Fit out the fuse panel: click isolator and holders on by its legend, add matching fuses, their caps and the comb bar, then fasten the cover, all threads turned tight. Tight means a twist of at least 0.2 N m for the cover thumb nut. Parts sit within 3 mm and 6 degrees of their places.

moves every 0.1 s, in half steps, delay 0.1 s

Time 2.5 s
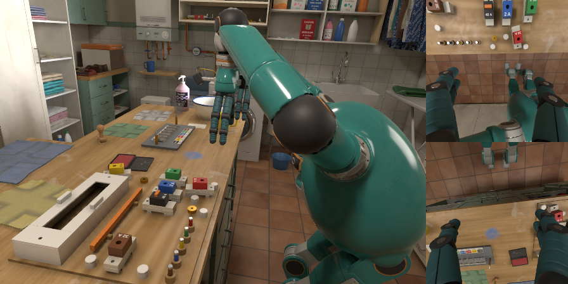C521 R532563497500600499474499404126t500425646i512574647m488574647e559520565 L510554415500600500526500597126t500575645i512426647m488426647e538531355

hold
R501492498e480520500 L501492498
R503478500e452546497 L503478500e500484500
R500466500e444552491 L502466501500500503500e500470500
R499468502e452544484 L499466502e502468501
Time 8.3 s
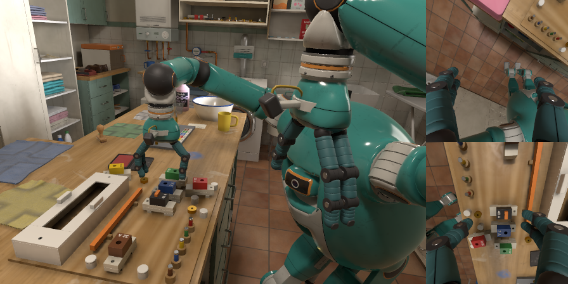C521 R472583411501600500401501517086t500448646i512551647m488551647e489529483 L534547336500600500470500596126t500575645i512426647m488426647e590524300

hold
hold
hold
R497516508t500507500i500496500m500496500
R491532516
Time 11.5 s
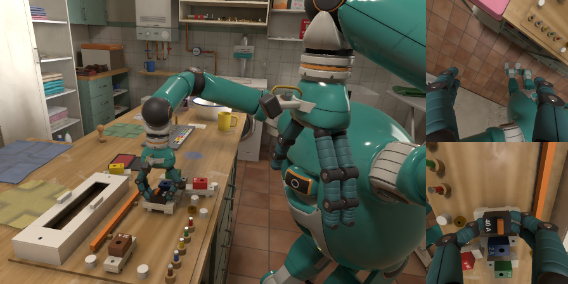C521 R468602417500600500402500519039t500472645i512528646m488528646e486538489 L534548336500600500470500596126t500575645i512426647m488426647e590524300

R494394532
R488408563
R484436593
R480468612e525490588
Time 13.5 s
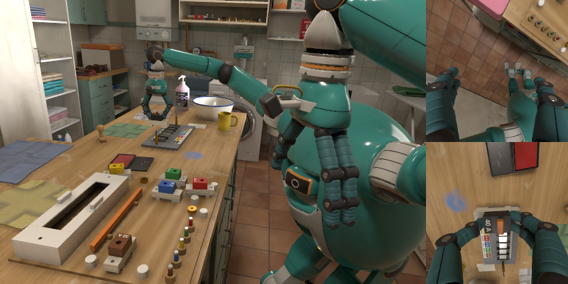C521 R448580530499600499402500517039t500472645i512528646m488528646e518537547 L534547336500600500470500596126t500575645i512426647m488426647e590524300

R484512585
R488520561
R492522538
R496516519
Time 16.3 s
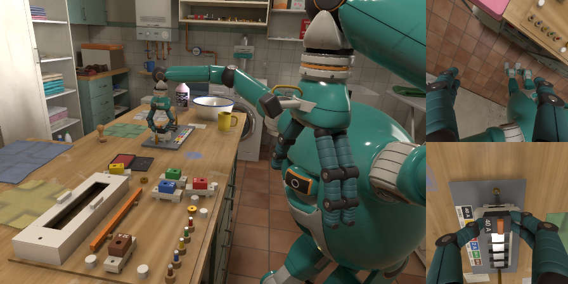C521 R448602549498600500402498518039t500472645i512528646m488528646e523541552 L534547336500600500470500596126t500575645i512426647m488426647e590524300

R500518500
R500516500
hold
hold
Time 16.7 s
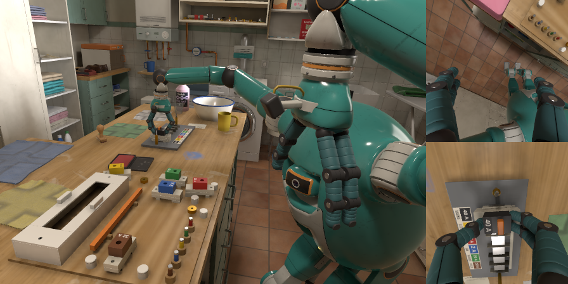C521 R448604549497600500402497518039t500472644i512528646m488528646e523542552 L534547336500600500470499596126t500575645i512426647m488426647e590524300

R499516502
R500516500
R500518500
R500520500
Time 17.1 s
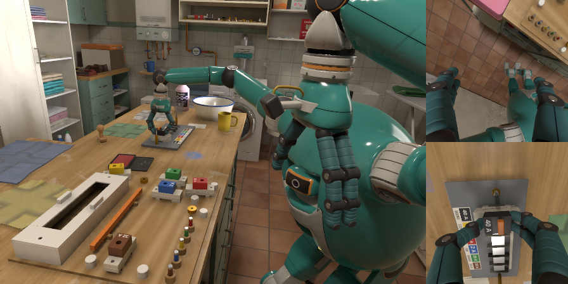C521 R448604549497600500402497518039t500473644i512528646m488528646e523542552 L534548336500600500470499596126t500575645i512426647m488426647e590524300

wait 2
R499512502t500511497i500490498m500490498
R500504500t500499500i500499500m500499500
R500502500t500499500i500501500m500501500
R500500500t500498500i500503500m500503500
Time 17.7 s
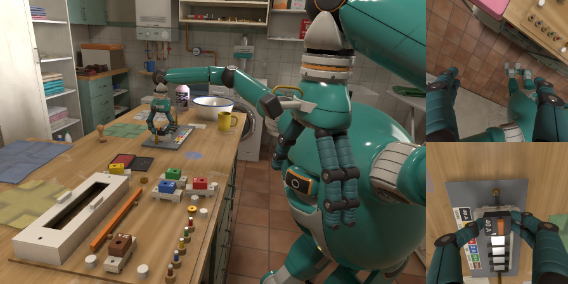C521 R448604549497600500402497518042t500471644i512529646m488529646e523542552 L534548336500600500470500596126t500575645i512426647m488426647e590524300

R500494500t500497500i500504500m500504500
R500486500t500492500i500508500m500508500
R498462499t500486501i500512500m500512500
R499434494
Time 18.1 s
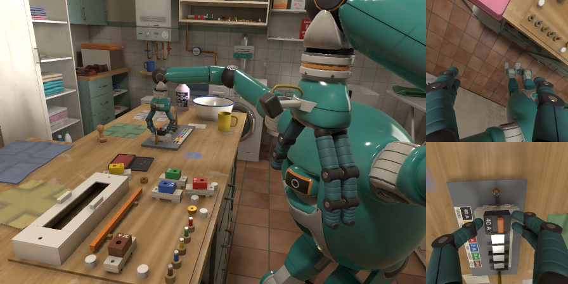C521 R448602549498600500402498518053t500465644i512535646m488535646e523542551 L534547336500600500470500596126t500575645i512426647m488426647e590524300

R495410474500498500500
R487404451500494500500
R479426417501488498500
R474456394501484498500
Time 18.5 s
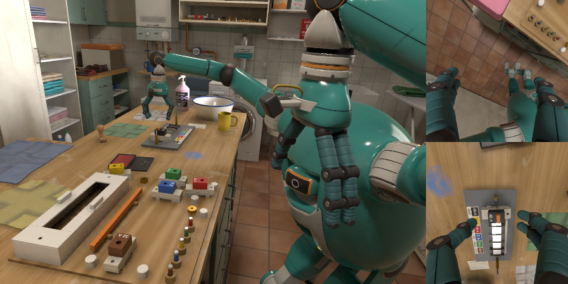C521 R446583542497600500401497515071t500456645i512543646m488543646e521540549 L534547337500600500470500596126t500575645i512426647m488426647e590524300

R469482380500482497500e448492457
R467496376498480499500e448490452
R468500375500480500500
R470502376500480500500
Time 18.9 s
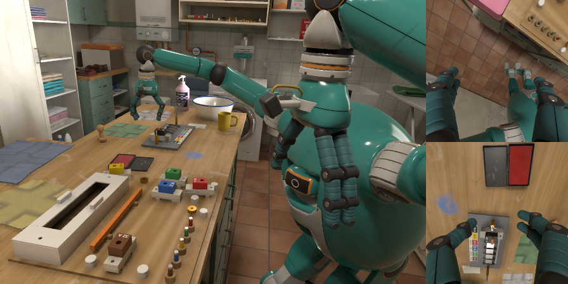C521 R439579516498600500400498501071t500456645i512543646m488543646e510538540 L534547336500600500470500596126t500575645i512426647m488426647e590524300

R470502376498478499500
R470502376498478499500
R470500376500480500500
R470502376501482498500
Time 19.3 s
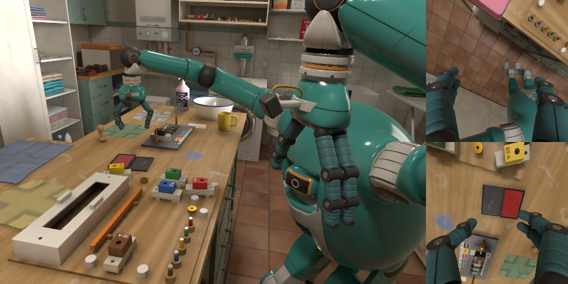C521 R433579489499600499401499485071t500456645i512543646m488543646e498538526 L534547336500600500470500596126t500575645i512426647m488426647e590524300

R470512379500482500500e454502404
R471528384500484500500e466506408
R478548412500490500500
R484564441500494500500
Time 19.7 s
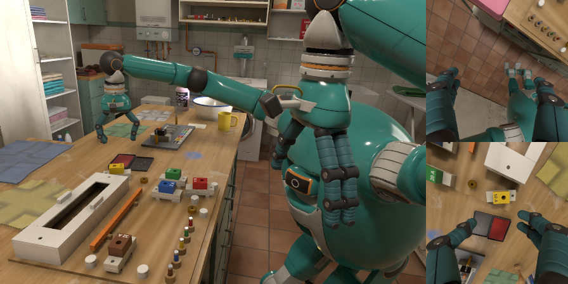C521 R427583464500600500404500473071t500456645i512543646m488543646e489539506 L534548336500600500470500596126t500575645i512426647m488426647e590524300

R491560471
R497548488
R500528497
R501512498
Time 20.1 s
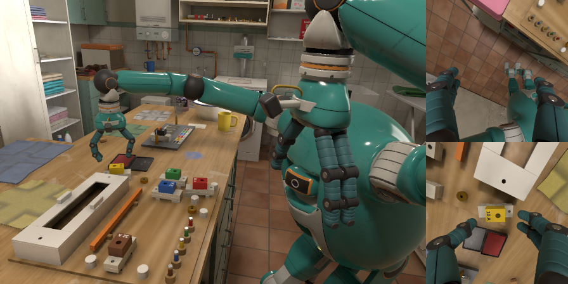C521 R425595458500600500404500472071t500456645i512543646m488543646e486545500 L534547337500600500470500596126t500575645i512426647m488426647e590524300

R500502500
hold
hold
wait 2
R504516505500502500500t500509500i500491500m500491500
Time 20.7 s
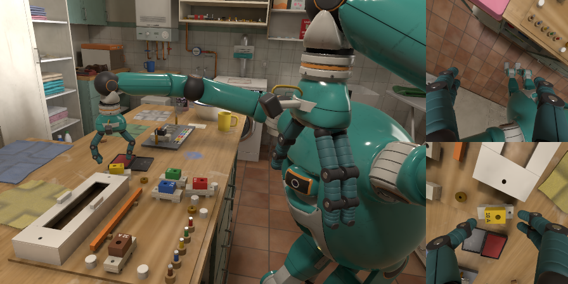C521 R425596458500600500404500472071t500456645i512543646m488543646e486545500 L534547336500600500470500596126t500575645i512426647m488426647e590524300

R505530511500506500500t500512500i500488500m500488500
R503538510t500512500i500488500m500488500
R500538503t500512500i500488500m500488500
R500530500t500501500i500499500m500500501
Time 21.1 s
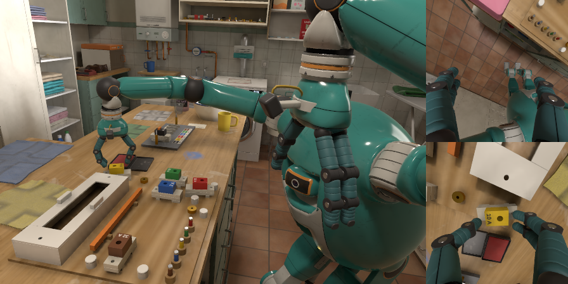C521 R426601459500600500403500474050t500466645i512533646m488533646e486548503 L534547337500600500470500596126t500575645i512426647m488426647e590524300

R500520500t500506499i500496500m500496500
Rt500514496i500490498m500490498
R500504500t500523492i500483495m500482495
Rt500522492i500483495
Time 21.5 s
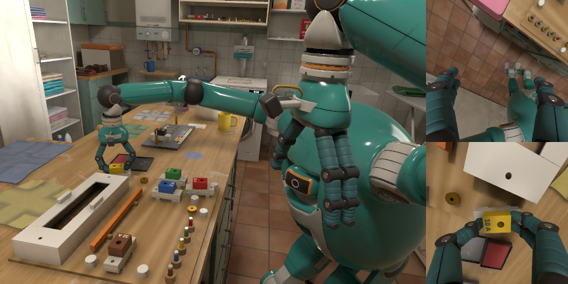C521 R426605459500600500403500474041t500471645i512529646m488529647e486550503 L534547336500600500470500596126t500575645i512426647m488426647e590524300

Rt500523492i500481495m500481495
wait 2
R500468500e504480498
R500432503e505464494
R504398518500504500500e510452503
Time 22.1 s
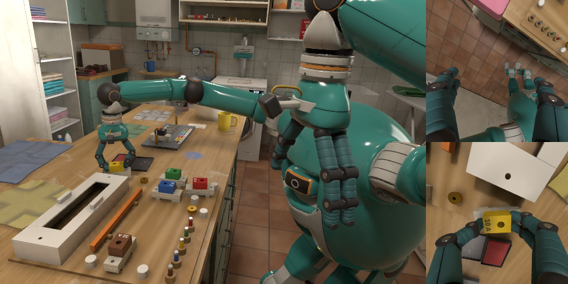C521 R426601460500600500403500474039t500472645i512528646m488528646e486548503 L534548336500600500470500596126t500575645i512426647m488426647e590524300

R510390540500508500500
R518410573500512500500
R526444603500514500500
R529474623500518500500
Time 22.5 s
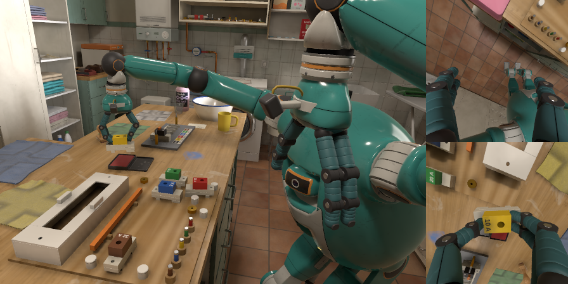C521 R428583468500600500402500479039t500472645i512528646m488528646e489539508 L534547336500600500470500596126t500575645i512426647m488426647e590524300

R530492629500518500500
R531498627501520498500e553496583
R531498627501520498500e554496575
R531498627500520500500e556498569
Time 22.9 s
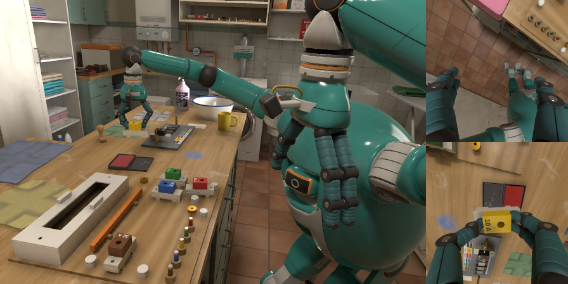C521 R435579498499600500400499495039t500472645i512528646m488528646e499538528 L534547337500600500470500596126t500575645i512426647m488426647e590524300

R531500630500520500500
R531500630500520500500
R532500628501518498500
R531500627501516498500
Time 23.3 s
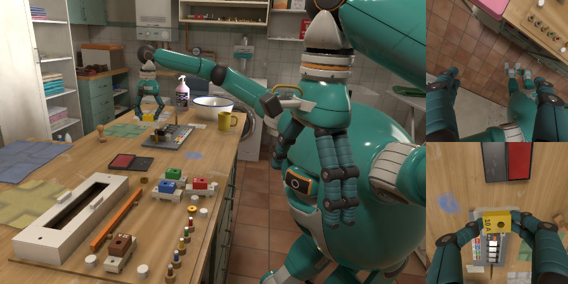C521 R442579526499600500400499510039t500472645i512528646m488528646e511538541 L534547337500600500470500596126t500575645i512426647m488426647e590524300

R530502624500514500500
R527512612500510500500
R522520591500506500500
R513530559
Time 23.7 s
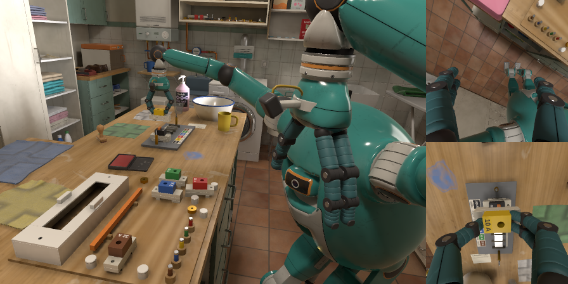C521 R448581551500600499402500519039t500472645i512528646m488528646e520539549 L534547337500600500470500596126t500575645i512426647m488426647e590524300

R508532533
R504524515
R501510506
R500502500
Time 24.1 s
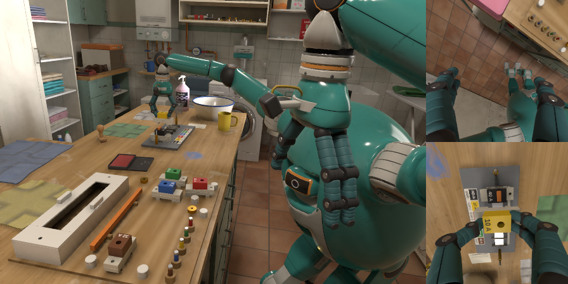C521 R450587558500600499402500519039t500472645i512528646m488528646e522540551 L534547336500600500470500596126t500575645i512426647m488426647e590524300

hold
hold
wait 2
R498516499
R497534500498502499500
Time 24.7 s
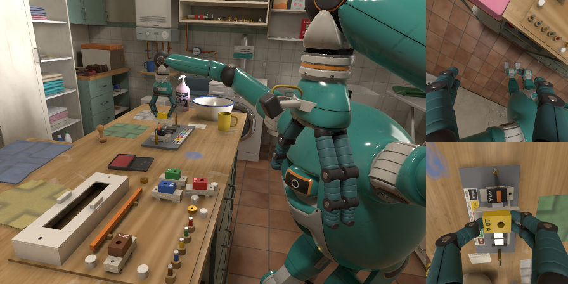C521 R450587558499600500402500519039t500472645i512528646m488528646e523540551 L534547336500600500470500596126t500575645i512426647m488426647e590524300

R499550502
R500554500
R502550501
R500538500
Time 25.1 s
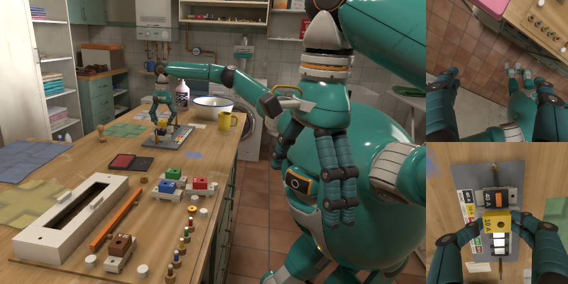C521 R449598558500600499402501520039t500472645i512528646m488528646e523542551 L534547337500600500470500596126t500575645i512426647m488426647e590524300

R500528500
R500524500
R500524500
R500524500
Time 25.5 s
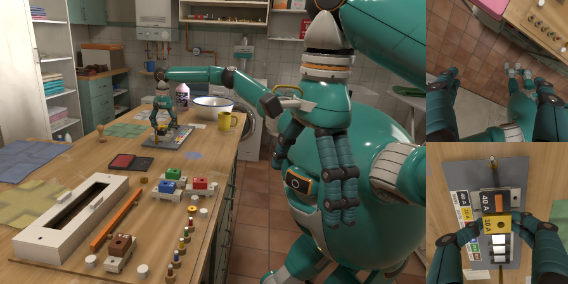C521 R449603558500600499402500520039t500472644i512528646m488528646e523543552 L534547336500600500470500596126t500575645i512426647m488426647e590524300

R500522500
R500516500500498500500
hold
hold
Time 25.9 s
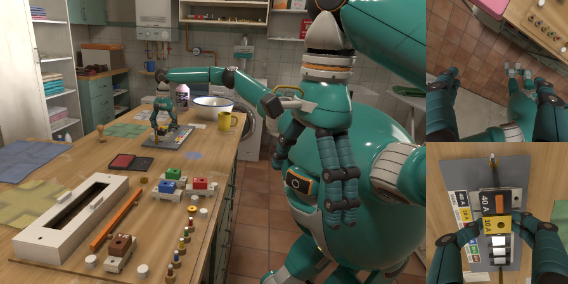C521 R449604558499600499402499520039t500472644i512528646m488528646e523543552 L534548336500600500470499596126t500575645i512426647m488426647e590524300

R500508500t500517495i500486496m500486496
R498502499t500506499i500495499m500495499
R498500499t500499500i500501500m500501500
R498498499t500498500i500502500m500502500
R500494500t500497500i500503500m500503500
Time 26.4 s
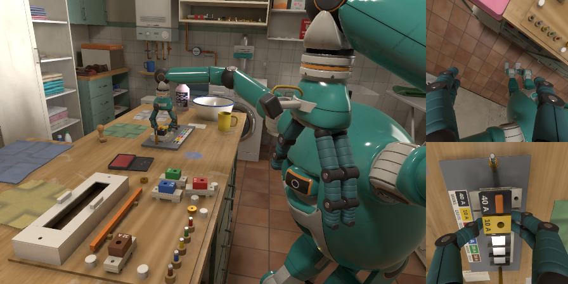C521 R449604558499600499402500520041t500471645i512529646m488529646e523543552 L534547336500600500470500596126t500575645i512426647m488426647e590524300

R500484500t500497500i500504500m500504500
R501460498t500488500i500511500m500512500
R502434494500498500500t500487500i500512500m500512500
R509410474500482500500
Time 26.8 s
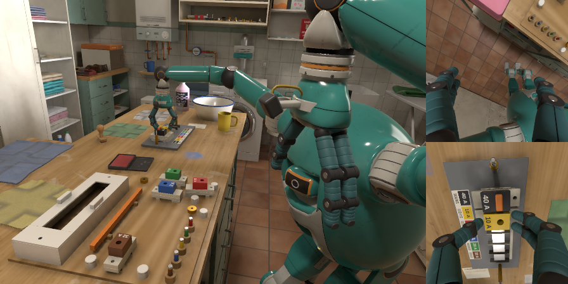C521 R449600558500600499402500519052t500465645i512534646m488534646e523542552 L534547336500600500470500596126t500575645i512426647m488426647e590524300

R518402451500460500500t500495500i500505500
R531424424501442498500
R538456404501430498500
R538482401500424500500
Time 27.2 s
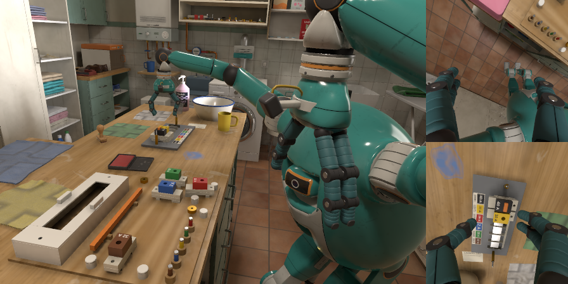C521 R453581548499600499400499493071t500455645i512543646m488543646e526539552 L534547336500600500470500596126t500575645i512426647m488426647e590524300

R537496406498424499500
R535502409500424497500
R534502413500424497500
R532502416498424499500
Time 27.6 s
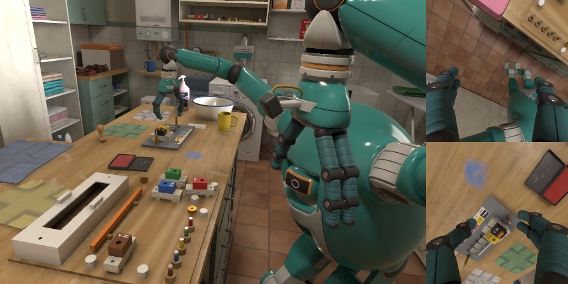C521 R461579528500600500419500441071t500455645i512544646m488543646e528538553 L534547336500600500470500596126t500575645i512426647m488426647e590524300

R531502421498424499500
R530500423498424499500
R530500423498424499500e484494488
R530500423498424499500e481490486
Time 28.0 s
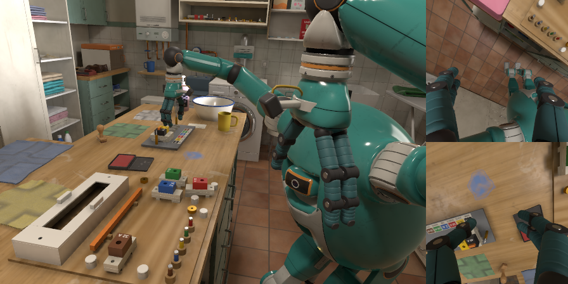C521 R468579510500600500464500407071t500455645i512544646m488543646e526538552 L534547336500600500470500596126t500575645i512426647m488426647e590524300

R530500423498424499500
R528502424498424499500
R530500423498424499500
R531500421500424500500
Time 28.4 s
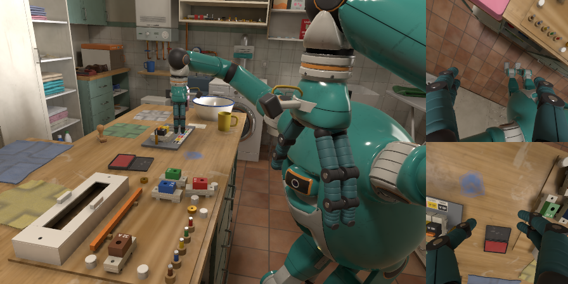C521 R475580494500600500520500402071t500455645i512544646m488543646e521536549 L534548336500600500470500596126t500575645i512426647m488426647e590524300

R531500421500424500500
R533500418498424499500
R534500413498424499500
R535500409500426500500e450488446
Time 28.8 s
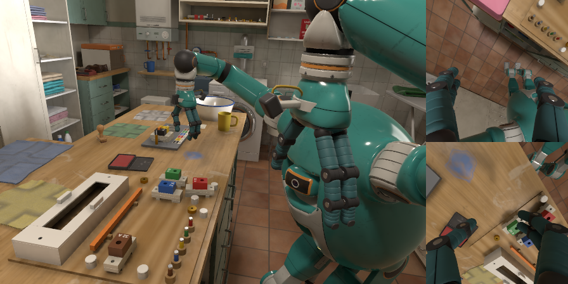C521 R482579476500600500570500429071t500455645i512544646m488543646e513536542 L534547336500600500470500596126t500575645i512426647m488426647e590524300

R537502403500426500500e447486437
R540512395498426499500e442492423
R541526394498430499500
R533546415498448499500
